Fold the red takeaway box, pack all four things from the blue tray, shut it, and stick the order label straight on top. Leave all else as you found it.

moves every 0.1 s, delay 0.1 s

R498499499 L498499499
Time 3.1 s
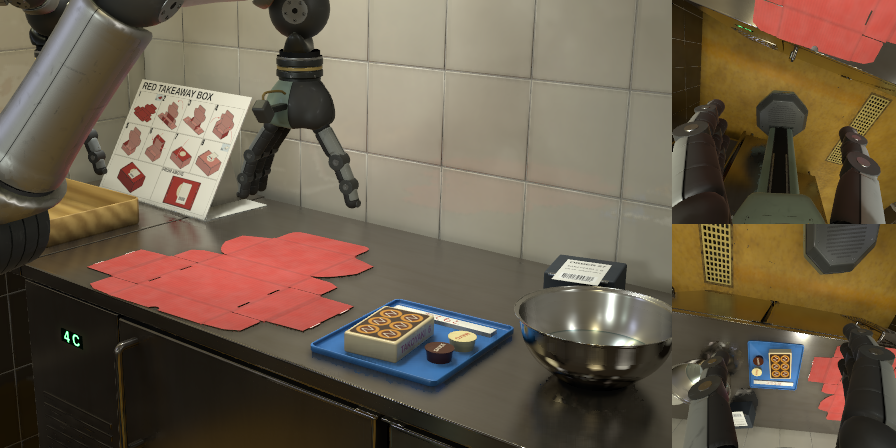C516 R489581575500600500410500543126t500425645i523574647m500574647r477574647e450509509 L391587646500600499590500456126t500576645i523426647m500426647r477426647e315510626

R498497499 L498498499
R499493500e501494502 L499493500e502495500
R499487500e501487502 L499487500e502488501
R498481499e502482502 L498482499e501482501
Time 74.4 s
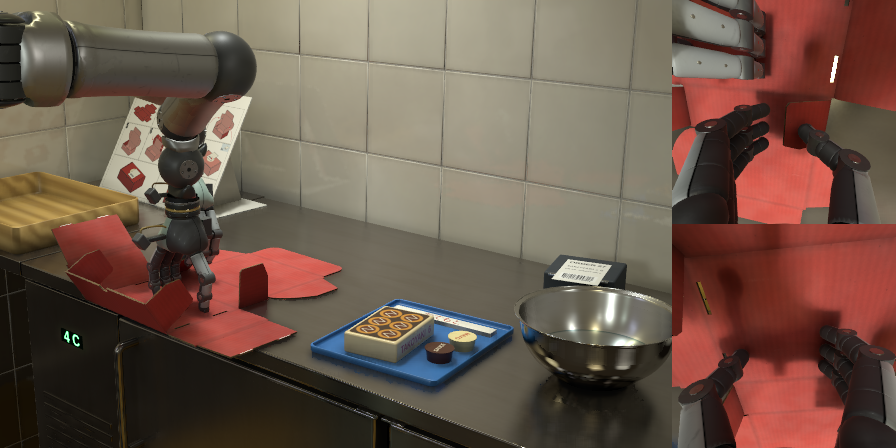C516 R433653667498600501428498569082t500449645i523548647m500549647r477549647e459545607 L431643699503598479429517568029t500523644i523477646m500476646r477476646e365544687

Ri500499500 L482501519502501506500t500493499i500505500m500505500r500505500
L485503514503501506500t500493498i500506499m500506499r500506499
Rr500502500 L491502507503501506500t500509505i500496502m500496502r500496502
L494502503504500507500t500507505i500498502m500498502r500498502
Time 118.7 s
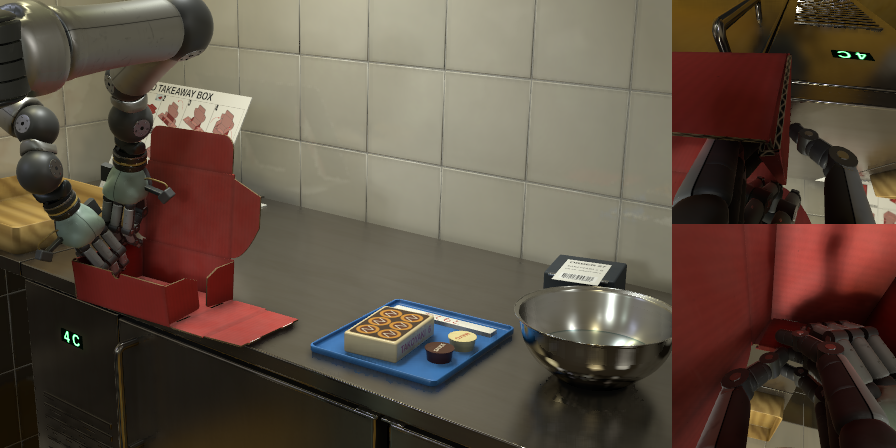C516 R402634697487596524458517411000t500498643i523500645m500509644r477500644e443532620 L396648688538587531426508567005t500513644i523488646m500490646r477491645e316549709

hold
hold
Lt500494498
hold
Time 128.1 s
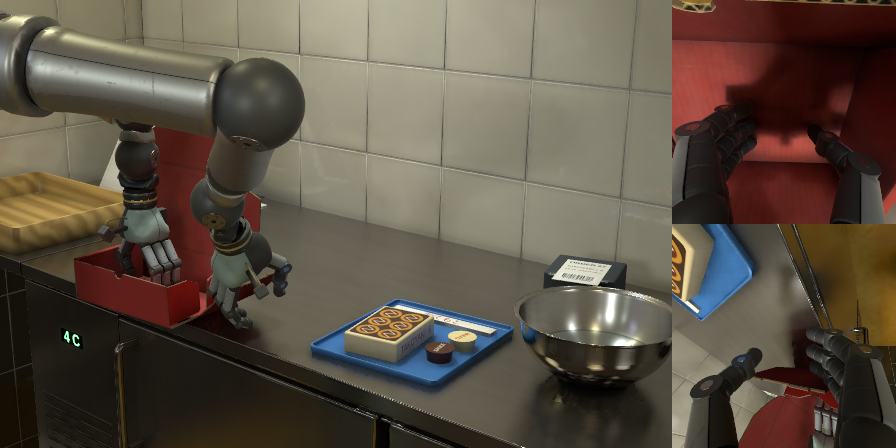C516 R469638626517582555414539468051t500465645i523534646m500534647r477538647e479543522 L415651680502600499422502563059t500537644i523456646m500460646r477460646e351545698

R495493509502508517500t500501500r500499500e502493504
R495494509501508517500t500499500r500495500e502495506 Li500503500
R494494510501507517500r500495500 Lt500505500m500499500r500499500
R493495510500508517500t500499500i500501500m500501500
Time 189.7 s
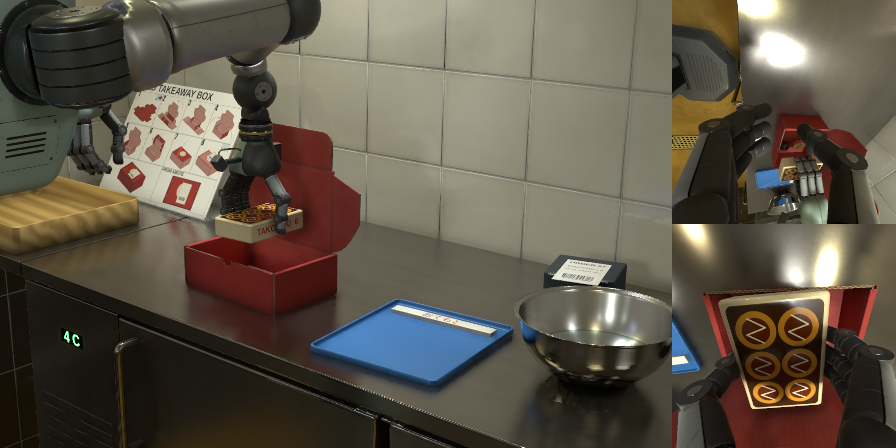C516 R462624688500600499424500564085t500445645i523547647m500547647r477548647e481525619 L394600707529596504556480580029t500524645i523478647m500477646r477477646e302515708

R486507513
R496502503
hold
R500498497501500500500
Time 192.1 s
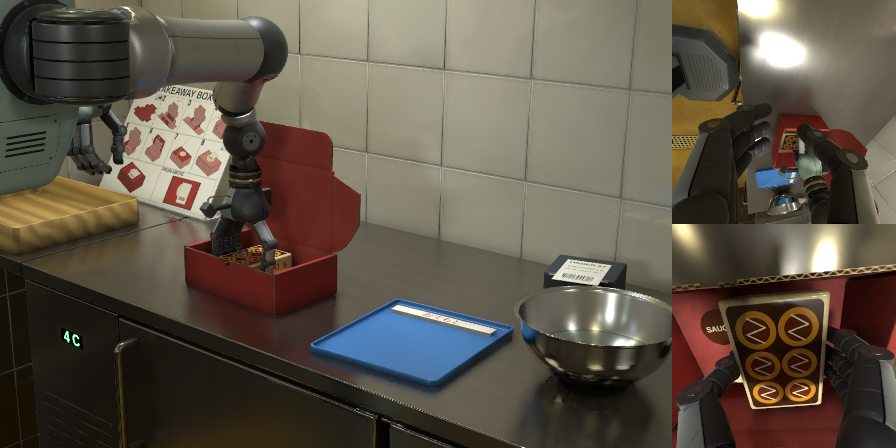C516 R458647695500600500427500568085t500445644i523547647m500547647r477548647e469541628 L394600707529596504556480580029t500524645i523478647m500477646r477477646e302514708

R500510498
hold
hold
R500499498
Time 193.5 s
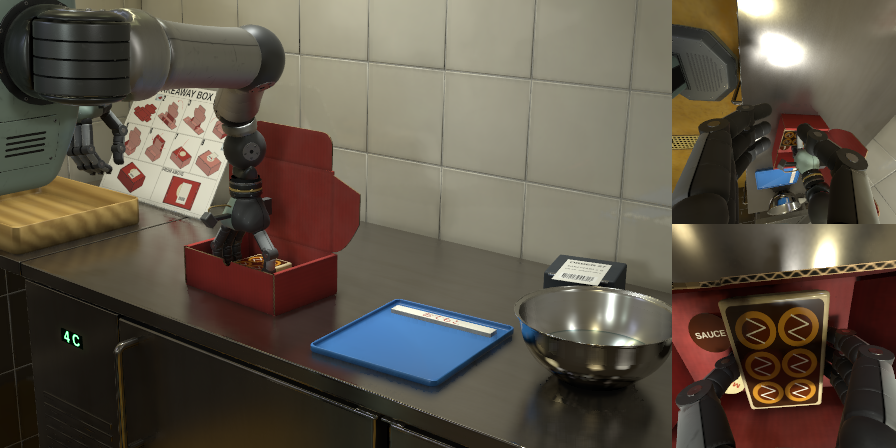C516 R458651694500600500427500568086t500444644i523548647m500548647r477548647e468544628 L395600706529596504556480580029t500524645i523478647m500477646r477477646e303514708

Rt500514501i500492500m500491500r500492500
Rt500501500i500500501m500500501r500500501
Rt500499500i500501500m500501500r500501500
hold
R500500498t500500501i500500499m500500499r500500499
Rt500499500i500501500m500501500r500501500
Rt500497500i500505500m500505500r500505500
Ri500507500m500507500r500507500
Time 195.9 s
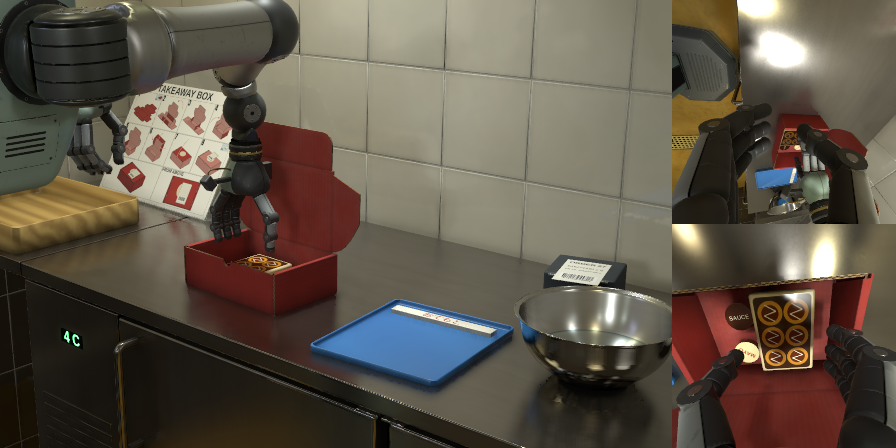C516 R459631693500600500426500568095t500443645i523556647m500556647r477556647e474531625 L395600706529596504556480580029t500524645i523478647m500477646r477477646e302514708

hold
R500500499 L500499499
hold
Rt500499500i500503500m500501500r500502500
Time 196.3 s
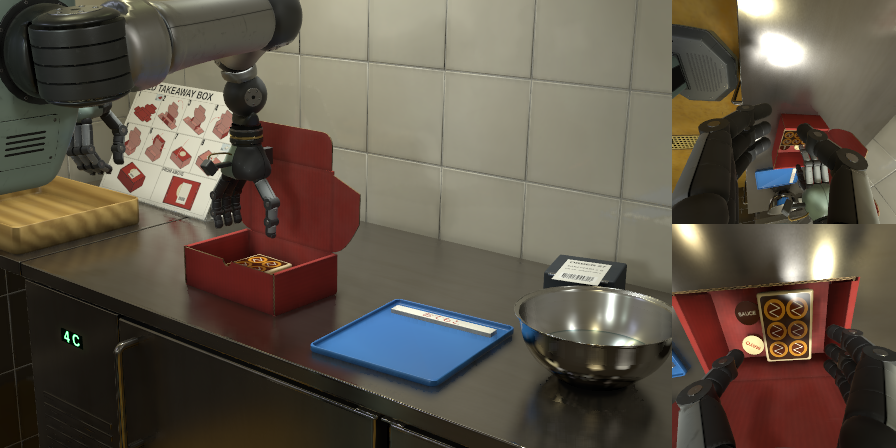C516 R459627693500600500426500567095t500443645i523556647m500556647r477556647e474528624 L395600706529596504556480580029t500524645i523478647m500477646r477477646e302514708

Rt500494501i500510499m500505500r500513499
Rt500488502i500531493m500512501r500527494
Rt500484500i500535489m500516500r500539486
Rt500489500i500533486m500513499r500533485
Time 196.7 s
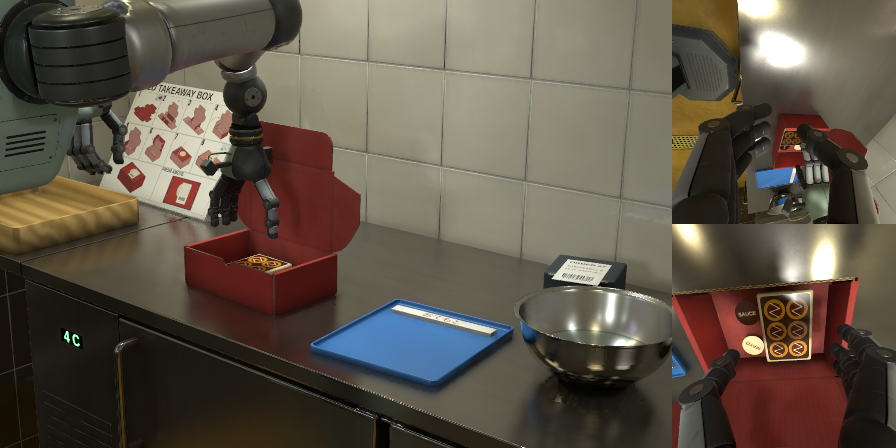C516 R459627693500600500426500567111t500435646i523574645m500564647r477573645e474528624 L395600706529596504556480580029t500524645i523478647m500477646r477477646e302514708

Ri500520488m500507499r500522487
Rt500495499i500512491
Rr500504496
Rr500502498
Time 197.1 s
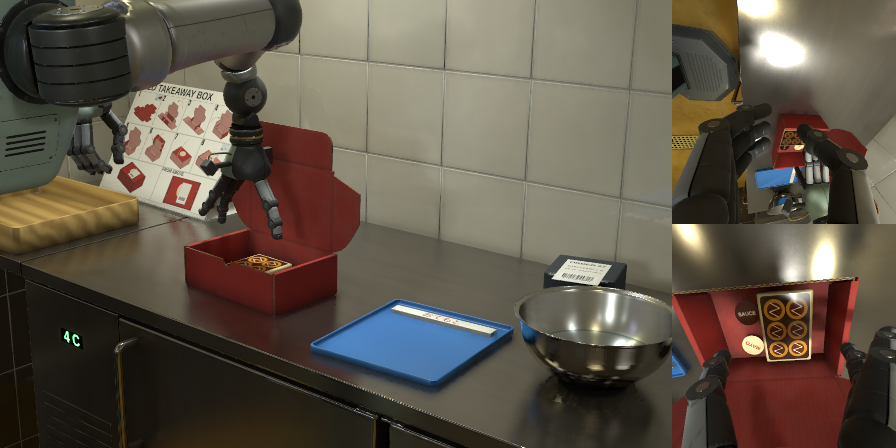C516 R459627693500600500426500567126t500426645i523600632m500574646r477601630e474528624 L395600706529596504556480580029t500524645i523478647m500477646r477477646e302514708

R505497489500496499500t500503500m500496500
R515492474501489499500t500504501i500502498m500494502r500499501
R523489464501485499500t500501500m500499500r500501500
R526490460501484499500t500503500m500498500
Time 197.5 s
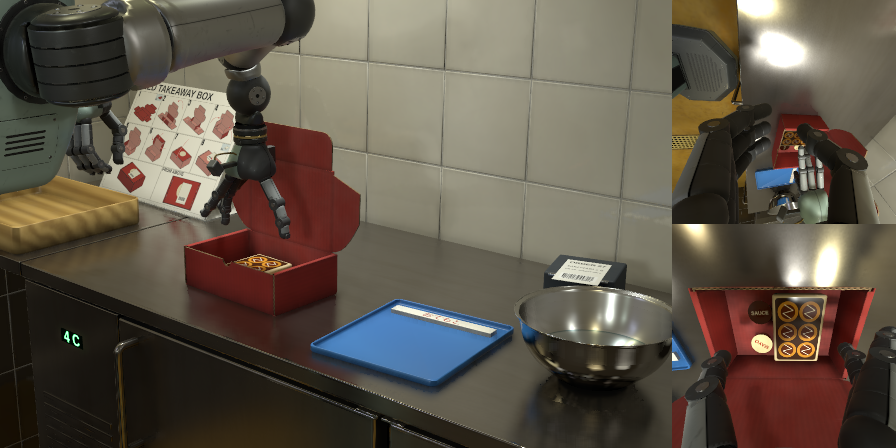C516 R463625686501600501419500559125t500427645i523600632m500570647r477602629e480526620 L394600707529596504556480580029t500524645i523478647m500477646r477477646e302514708

R526493463501483499500t500504499i500503497m500497499e526486469
R527496468501482499500t500504500
R527498471500482499500t500506500m500494500
R528499472499482499500t500508500
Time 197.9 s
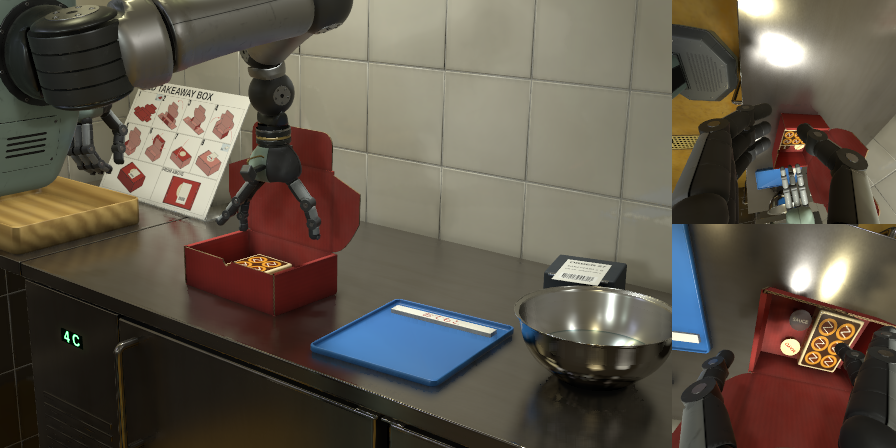C516 R475623671502600503407501536118t500431645i523599632m500567647r477603629e492520606 L395600706529596504556480580029t500524645i523478647m500477646r477477646e302515708

R529500473499482499500t500510500m500493500
R530499473500482499500t500509500 L500499498
R530499474500482500500t500507500m500493500e511493476
R530499475499482499500t500506500
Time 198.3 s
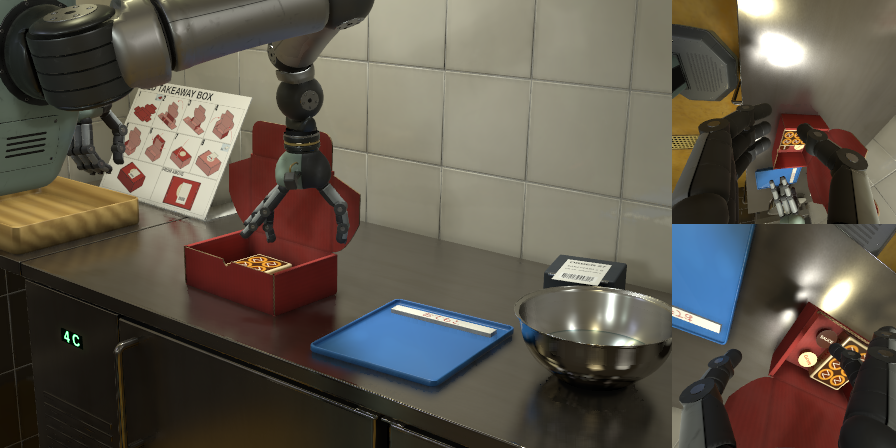C516 R488623660503600504400503509101t500441646i523599632m500560647r477603629e500518593 L395600706529596504556480580029t500524645i523478647m500477646r477477646e302515708

R530499477500481499500t500505499m500493500
R530500478500482499500t500506499m500492500
R532500480500482499500t500506499m500489500
R534501482499481499500t500507500m500495500
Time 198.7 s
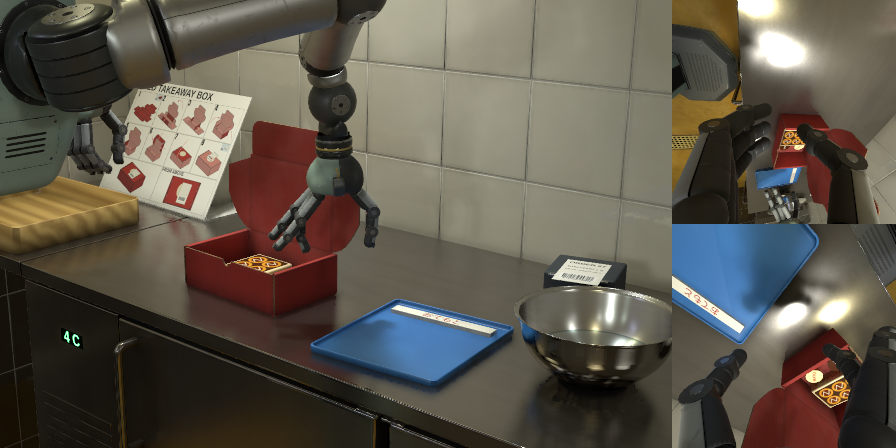C516 R501623651503600504402504481086t500447645i523599632m500552647r477603629e504515583 L395600706529596504556480580029t500524645i523478647m500477646r477477646e302515708

R536503485499482499500t500507499m500495500e506507486
R539506487500482499500t500507497m500495498e507515488
R540511489500482499500t500507494m500492493e506519492
R541514492500481498500t500507492m500492491e504521498
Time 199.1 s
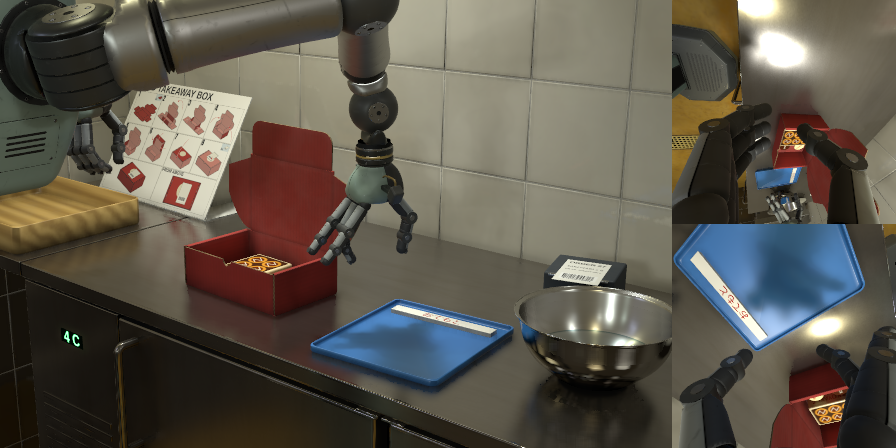C516 R518625645503600505411505455071t500455644i523599632m500544646r477603629e507518576 L395600706529596504556480580029t500524645i523478647m500477646r477477646e302514708

R538516494500481498500t500506492m500494493e502518503
R534517497500482498500t500505493m500496493e500518509
R529519499500483499500t500506491m500494492e499520512
R523521501500485499500t500508493m500496493
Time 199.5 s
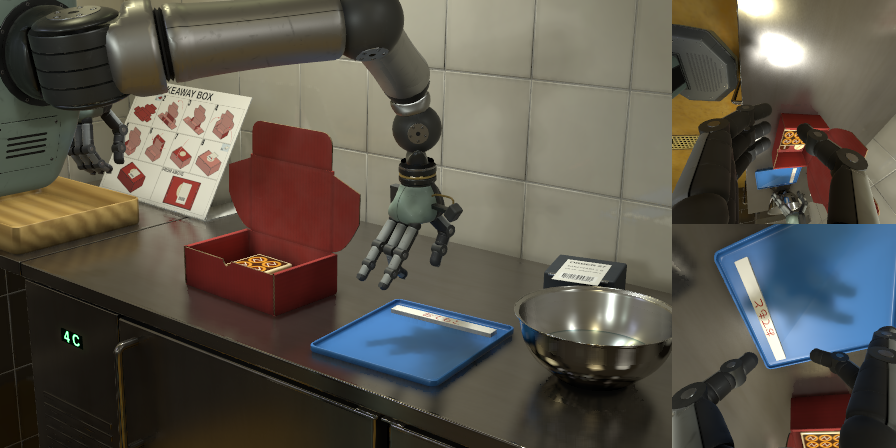C516 R534633644504600505427506432055t500463635i523599632m500535636r477603629e508526576 L395600706529596504556480580029t500524645i523478647m500477646r477477646e302515708

R518524503500487498500t500507495m500494496
R515529504500489498500t500506499e494525519
R510524503500492499500t500505500m500495500e495524516
R504511501m500495500e497515509
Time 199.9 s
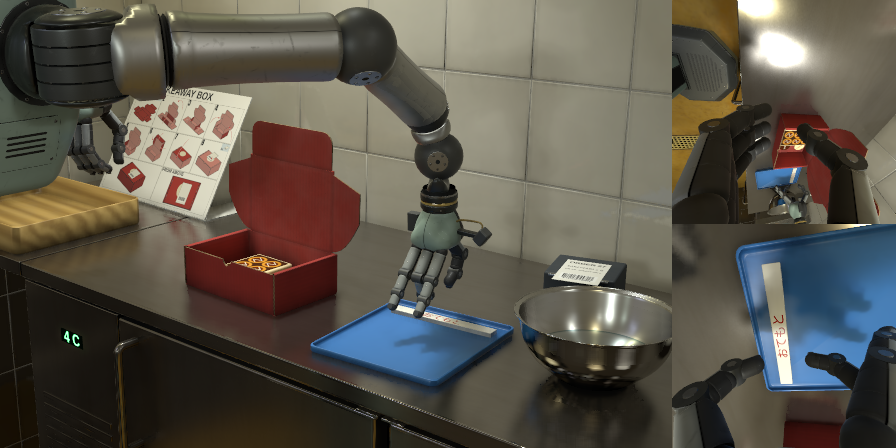C516 R542644645504600505441507420041t500471628i523599632m500529631r477603629e506534582 L395600706529596504556480580029t500524645i523478647m500477646r477477646e302515708

R500501500t500497502i500503497m500493499r500499501e498505503
Rt500501501i500504496m500497500e500502503
Rm500499500
Ri500504496
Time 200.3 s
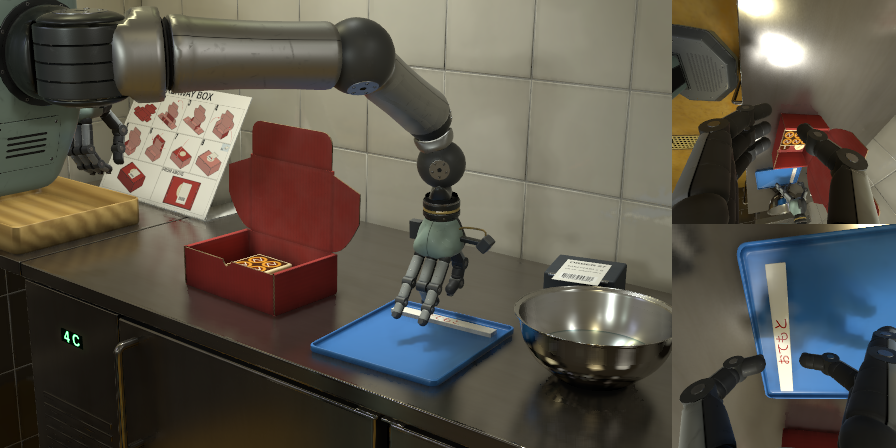C516 R543646645504600505442507419034t500472629i523599632m500524630r477602629e506538584 L395600706529596504556480580029t500524645i523478647m500477646r477477646e302515708

hold
R499499500r500500499 L499500500
hold
Rr500501499
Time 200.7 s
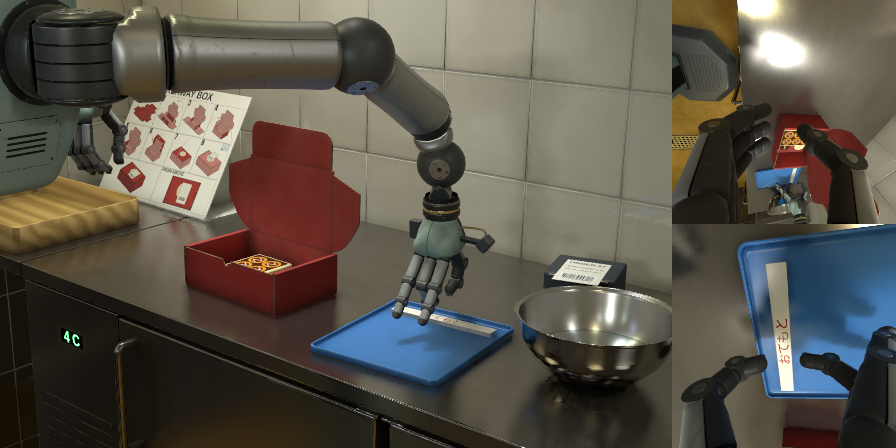C516 R543646646504600505442507419033t500473629i523599632m500524630r477601630e506538584 L395600706529596504556480580029t500524645i523478647m500477646r477477646e302515708

hold
hold
Rt500499502i500503498m500502502r500498502
Rt500492509i500496503m500513511r500492507
Rt500471517i500489507m500531516r500485511
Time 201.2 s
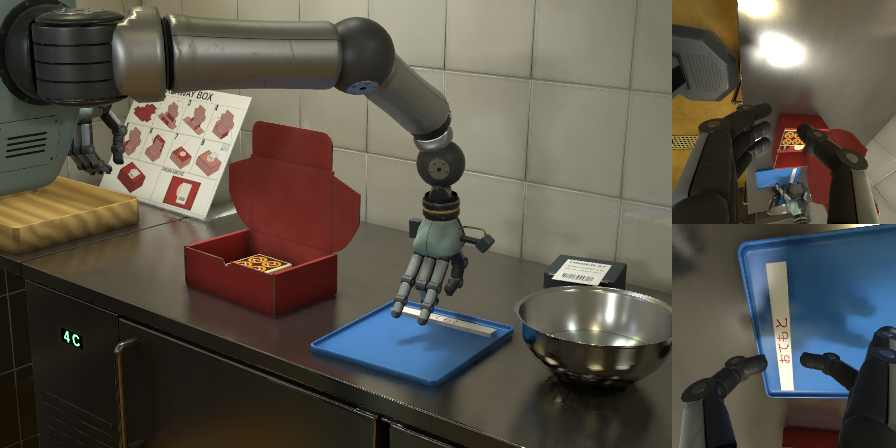C516 R543646646504600506442507419034t500473630i523600632m500525632r477602630e506538584 L395600706529596504556480580029t500524645i523478647m500477646r477477646e302515708

Rt500461515i500481512m500538514r500479513
Rt500460508i500484510m500533507r500481511
Ri500484508m500519501r500485507
Rr500491504
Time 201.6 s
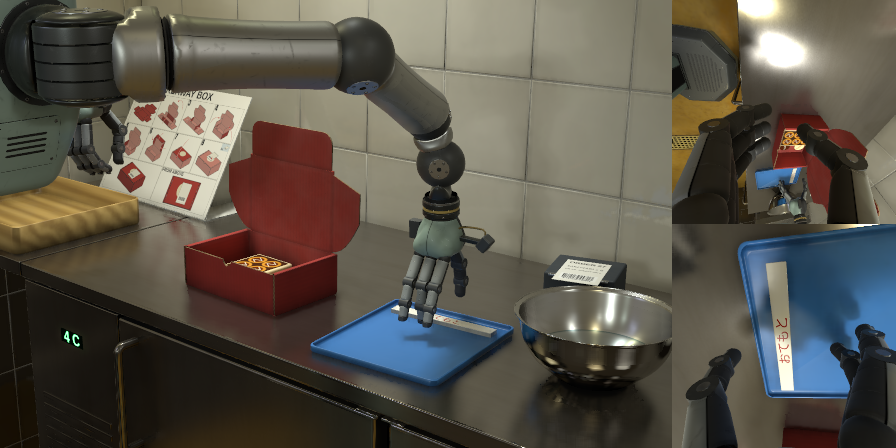C516 R543646646504600506442507419114t500434647i523583643m500566648r477581643e506538584 L395600706529596504556480580029t500524645i523478647m500477646r477477646e302515708

Rt500495498m500506499
Rt500498499
Rt500500499i500498500m500502499r500497501
Rt500502501i500497501m500497500r500496501
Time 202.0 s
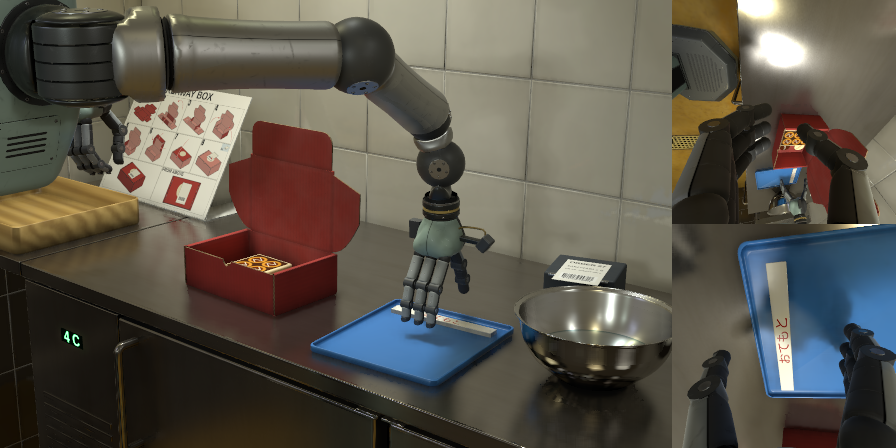C516 R543646646504600506442507419126t500426645i523574646m500573647r477574646e506538584 L395600706529596504556480580029t500524645i523478647m500477646r477477646e302515708

R499499499499500500500t500501500i500498500m500499500r500498501
R499499499499500501500t500504500i500496500m500497500r500496500
Ri500495500m500496500r500495500
Rt500503499i500496500
Rt500503500i500496500m500496500r500496500
